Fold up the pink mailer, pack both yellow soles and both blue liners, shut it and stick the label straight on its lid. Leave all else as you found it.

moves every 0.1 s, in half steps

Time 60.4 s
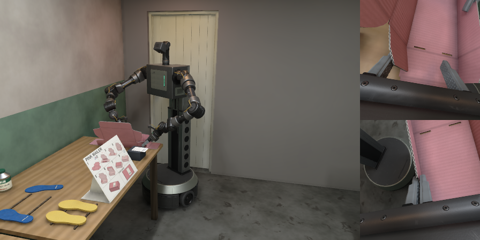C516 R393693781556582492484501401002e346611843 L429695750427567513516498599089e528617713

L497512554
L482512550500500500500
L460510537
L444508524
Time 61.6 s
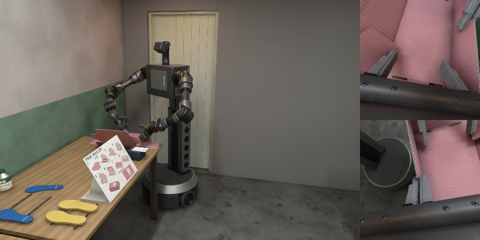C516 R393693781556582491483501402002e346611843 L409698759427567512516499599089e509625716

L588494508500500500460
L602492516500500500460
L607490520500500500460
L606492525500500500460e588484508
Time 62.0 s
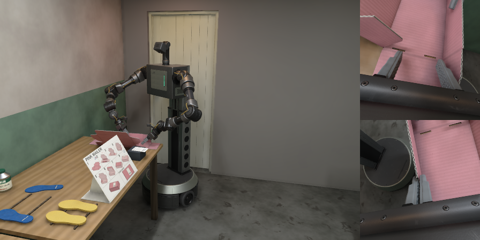C516 R393693781556582491483501402002e345611843 L428697761427567512516500599063e525623717

L595492534500500500462e576488511
L581492548e560502519
L542494554
L492498550
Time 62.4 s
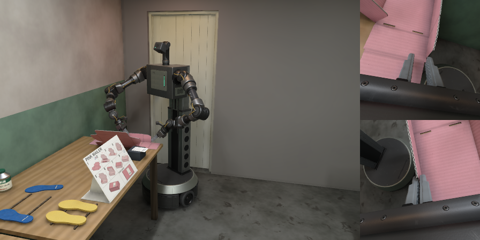C516 R393693781556582491483501402002e345611843 L443695769427567512516500599025e537623720

L453500527
L440500491
L440500465
L445500459
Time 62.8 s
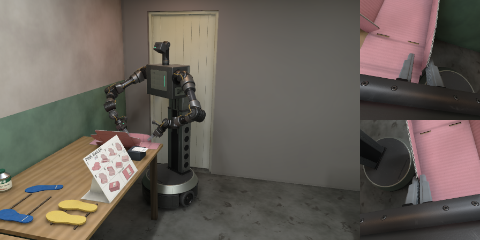C516 R393693781556582491483501401002e345611843 L434695770427567512516500599025e529626719

L444500472
L436500489e442502492
L431500506e435512499
L424500515e431520506
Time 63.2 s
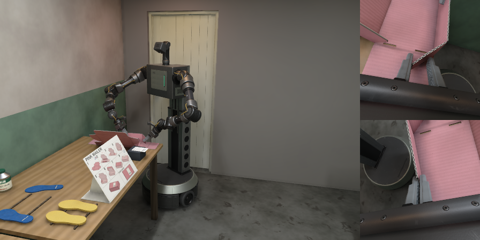C516 R390692782555583491483501402002e345610844 L425696767428568513517500598030e521625717

L420500520e430528513
L420502527e433534521
L433502526e448534523
L452502521e465528520
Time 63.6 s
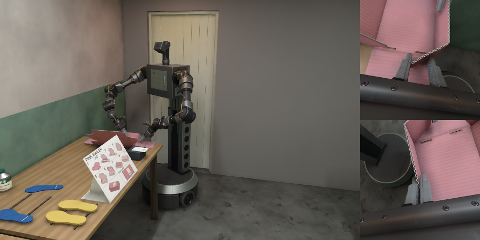C516 R389692783554584493484503401004e345610843 L418696770429569514519500598032e511628718

L483500504
L513498487
L541496474
L558494468500498504504
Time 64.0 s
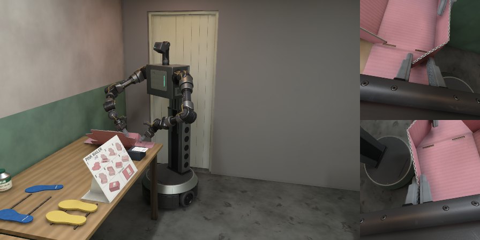C516 R392693781556582492484501401003e345611843 L419696768428568513517499599027e516628718

L563492458499498503513
L561490447e561454480
R498498501502498499500 L562482444500500496500e556444476
R496492500501498494500 L572474449499500491500e560434476
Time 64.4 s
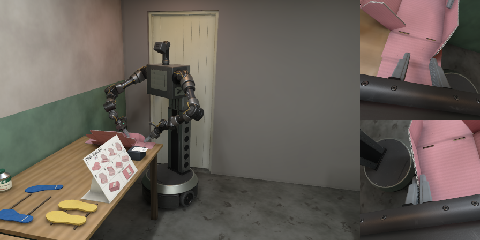C516 R393693781557581491483501401002e346612844 L431694759427567512516500599040e528620715

R494486502501498490500 L586466457498500485500
R494484502500500488500 L592460463498500482500
R497484502498500485500 L593456464498500482500
R497484502498500485500 L593452464498500482500
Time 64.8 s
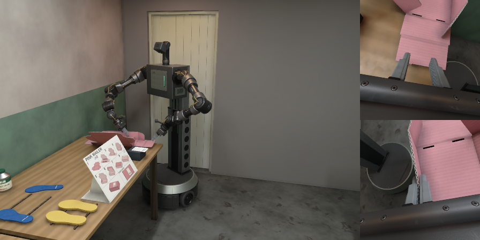C516 R392690781562578491484501401003e345611844 L448686751435575511516500599040e541605712

R497488502499500487500 L582472469498500485500
R498492501 L564512478
L542552488
L525572494
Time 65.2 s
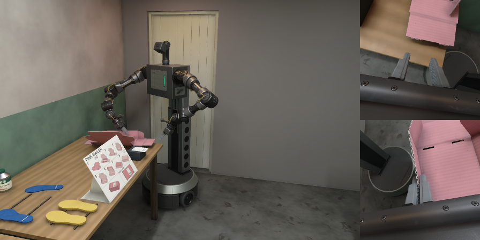C516 R391688782565575490484501401003e344611845 L461685747440579510516500599040e551598713

L512562497
L504534500
hold
L500500500499500498500
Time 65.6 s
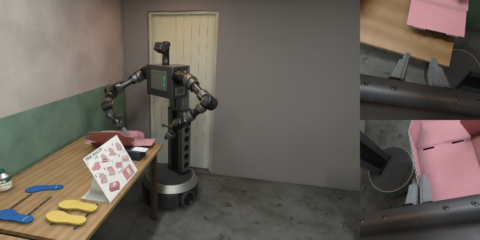C516 R391688782565575490484501401002e344611845 L463695746440579510516499599040e550602714

hold
hold
R510504501 L497470507501500502460
R519508500502500499500 L494444520500500504500
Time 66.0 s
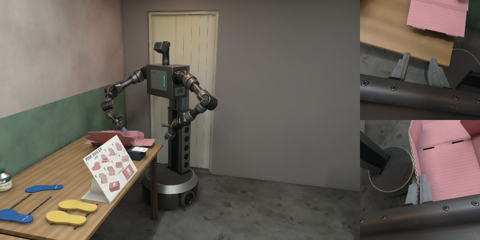C516 R391688781565575490484501401002e344611845 L463695746440580510516500599040e550601714

R528510499 L487450546502500511500e507496503
R528510499502500499500 L481480574502500515500e494532509
R527510497 L477504590505500518500e485562517
R525510498502500499500 L474512593503500519500
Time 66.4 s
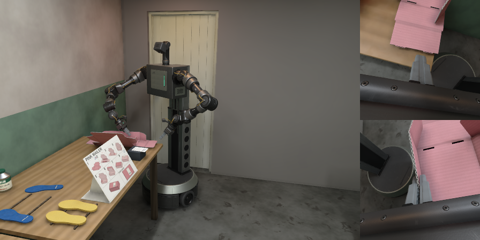C516 R396691781563577490483501401002e346613844 L459688758433574511516499599000e550605716

R525510498 L464520582504502517500
R526510500502500499500 L452526571501502513500
R528510499502500499500 L438532551
R525510498503500501500 L431534537
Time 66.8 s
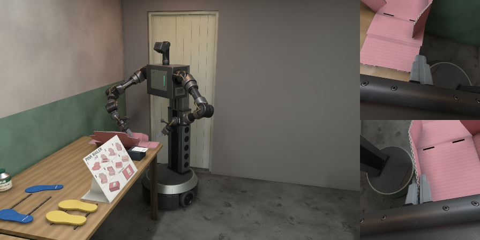C516 R401692781562578490483501401002e347615843 L451692772427567513517499599000e543621721

R515506498 L427522516
L427510501e435524494
L434500485e441506485
L440500477e446498482
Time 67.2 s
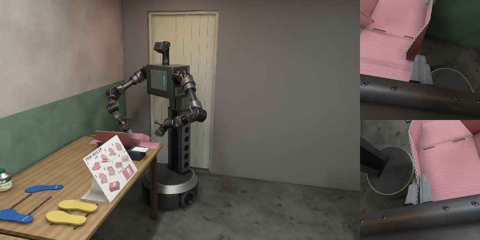C516 R403693780561578491483502402002e348615843 L439695774427567513517500599000e531627721

L444500476e452496483
L446500482e452498488
L444498493e451504493
L444500502e448508500
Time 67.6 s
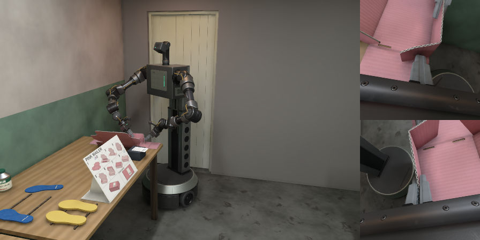C516 R403693780562578491483502401002e348616843 L427695770427567513517500599000e522627718

L445500514501500502500e448514504
R503500501 L447502517e448516507
L450504522
L457506525
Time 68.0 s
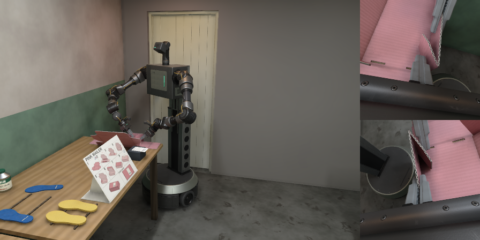C516 R403693781562578491483502401002e348616843 L417696772427567513517499599000e512630719

L473504522
L494502509
L525498491
L553496476
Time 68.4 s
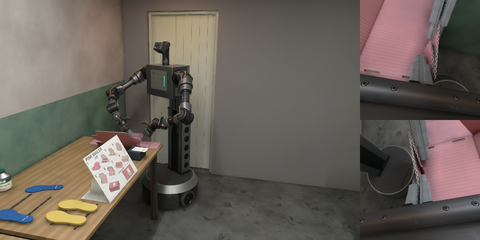C516 R403693781562578491484502401002e348616843 L414696774427567513517499599000e510631720

L573496466
L572494461500500500540e571464481
L558494446e559454477
R500500500501500497500 L544488434499500498500
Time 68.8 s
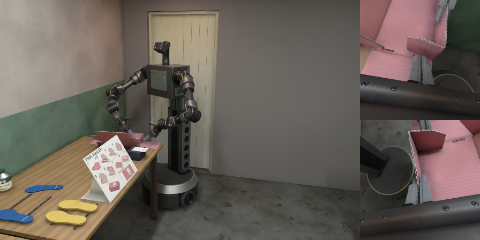C516 R403693780562578491483502401002e348616843 L427695767427567513517499599008e523625717

R498494501500500493500 L550480433498500494500
R496486500500500488500 L568468440497500488500
R494480502500500486500 L587460450496500483500
R494478502499500484500 L596456458498500482500
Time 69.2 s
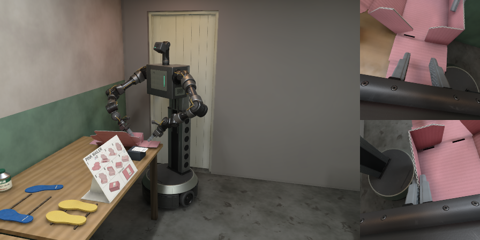C516 R402691780565576491484502401002e348615843 L440689755431572512516500599040e535612712

R495478503498500482500 L598454461498500482500
R495478503498500482500 L596458465498500482500
L579490471497500488500
R500494500 L560530479
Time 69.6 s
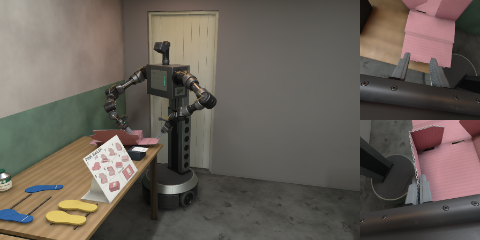C516 R401687781571570490484502401003e346614845 L458682748439579510516500599040e549597712

L537564488e507512507
L520572494e489528505
L507552500
hold
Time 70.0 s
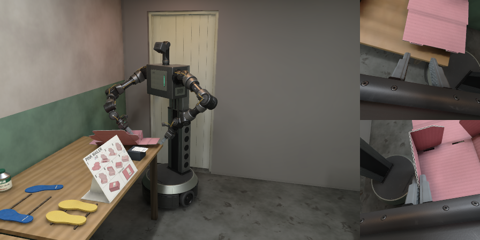C516 R401687781570570490484502401002e346614845 L463694747440579511517499599040e549601713

hold
hold
hold
L480514491501500502540
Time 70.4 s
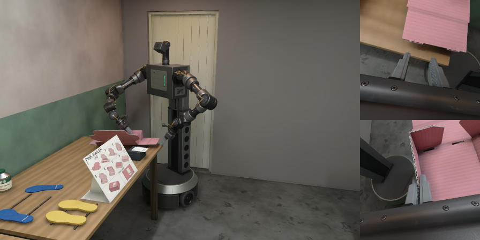C516 R401687781571570490484502401002e346614845 L463695747440579510516500599040e549601714

L463524483502500503540
L446524478503500505540
L443510474504500507540
R503508501502500499500 L447486472503500512540
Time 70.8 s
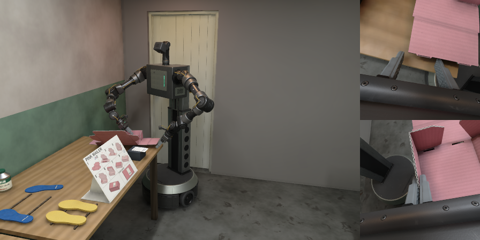C516 R401687781570570490484502401002e346614845 L456698744438577512516498599064e543605712

R506516501503500505500 L458464472503500519539
R509520499503500508500 L462446470503498524500
R512520500501500509500 L462446470503498527500
R510522501502500511500 L449460468503500531500
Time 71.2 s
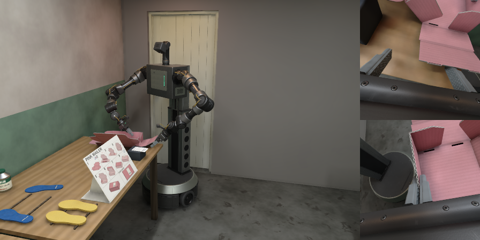C516 R402690780566574489482502402002e347615844 L447690737427567513516498599110e544604712

R507522503504498510500e507496481 L433480469504500536500
R504516502e506492480 L418500476504500533500
R500508500503498505500e504492483 L414512488506498527500
Re504500491 L415510500503498519500
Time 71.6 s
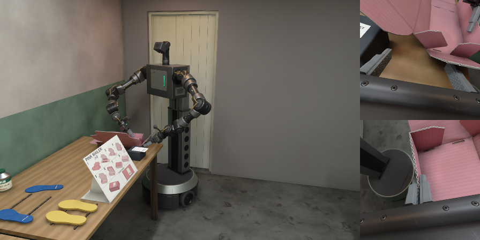C516 R403693780564576490483502402003e348615843 L433689733415550515517499599110e537611713

L424500508503498512500
L443470508502498515500e467514497
L468452506503498519494
L484438512503498524500
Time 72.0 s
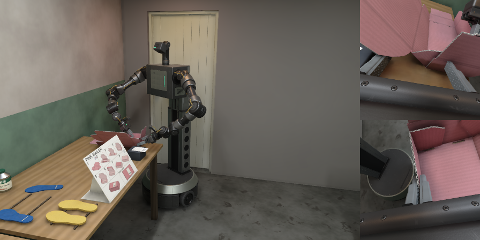C516 R403693780564577490482502402003e348615843 L422687734411542516517499599110e531615713

L494440520502498522480
L493460538502500518500
L491480549502500511486
L489492557502500506500
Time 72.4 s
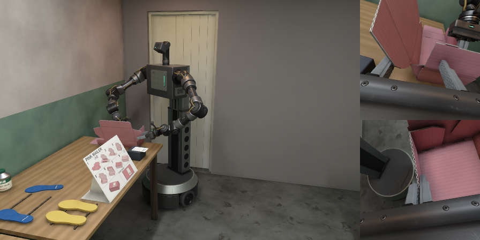C516 R403693780563577490482502402002e348615843 L420677738406530516517500599084e533617714

L488494555502500506496
L485500547502500506500
L481508538
L478516528499500503500
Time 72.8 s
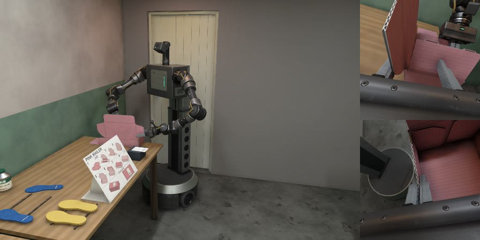C516 R403693781563577491483502401002e348615843 L417676748405525516516499599072e531622717

L479524518499498503500
L487532513501490502500
R501502494 L497536507501480497516e490538525
R501502490501508502500 L499532487499474491500e493526519
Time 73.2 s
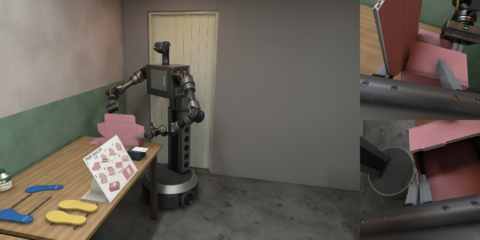C516 R403693781563577492483503401002e348615842 L415680751403523510510499600073e528628721

R500502486501518502500 L492520465498472485525
R499502484501522502500 L484514453499472484500
R496502483501524502500 L485512458499470484506
R495502482500526500500 L486510464500470486500
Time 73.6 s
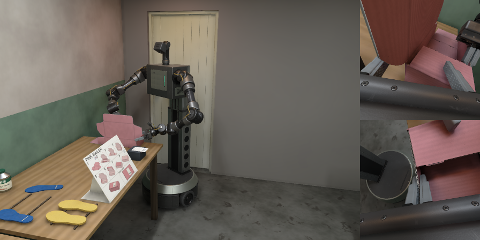C516 R403693779561578485473503404003e348617845 L412682744405531492491498600104e526631722

R495502482500526500500 L491508470500470488506
R495502482500526500500 L492508472500470488500
R494500483500526500500 L491508475500468488500
R494500483500526500500 L488506477501470487500
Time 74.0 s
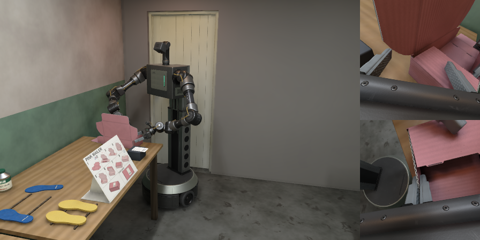C516 R403693775558578476459503409003e348620849 L410682739411537474471498596110e523635725

R494500483499526498500 L488506481502470485500e466524517
R494500483499524498500 L489506483505472482500
R493500481501524497500 L489506486507472481490
R491500482501524497500 L481506486509474480500
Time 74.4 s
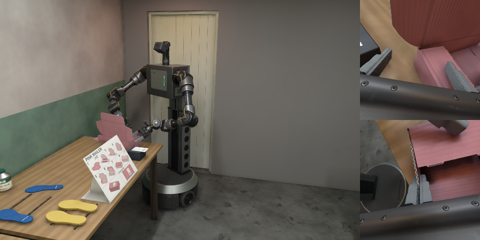C516 R402693772553578467445502416003e348622852 L408683736421546460454498589110e517639728

R491500482501524497500 L476506489511474476475
R491500482501526497500 L470506490513476475500
R491500482501526497500 L466506495516478473483
R491500482500524500500 L465506496516478473500
